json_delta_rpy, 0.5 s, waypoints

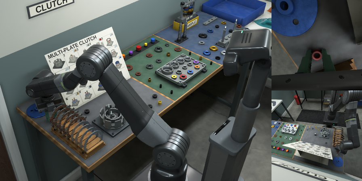R 654 147 877, 0 0 -100, -33 -94 0, 22. Base. Camera -395 713 1945, 53 -58 -62, -73 -69 2

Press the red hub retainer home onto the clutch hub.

{"arm": {"position": {"x": -1.7, "y": -5.8, "z": 29.2}, "rotation": {"roll": -0.1, "pitch": 0.0, "yaw": 0.3}, "grip": 0.00}, "base": {"forward": 0.4, "left": 0.3, "turn_left": 0.0}}
